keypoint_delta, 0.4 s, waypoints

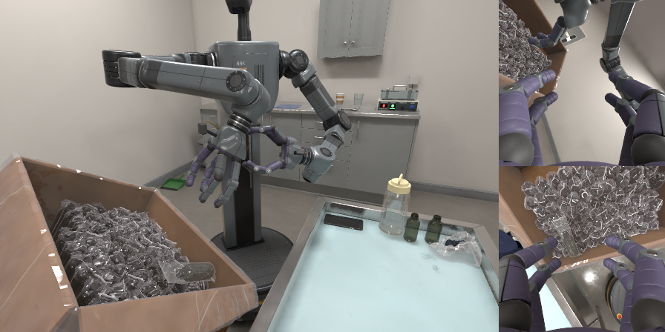R -125 295 606, -49 83 -27, -49 0 87, 81, tips 22 -50 176, 22 50 176, -22 50 176, -22 -50 176. L -2 248 820, -94 -26 -22, 14 -89 44, 90, tips 22 54 176, 22 -55 176, -22 -55 176, -22 55 176. Camera 619, -1 36 93, 100 3 0

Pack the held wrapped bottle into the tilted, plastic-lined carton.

R502490503500501497496500506t500499500i500500500m500500500r500500500 L500500500500504498501496502t500501500m500500500r500500500
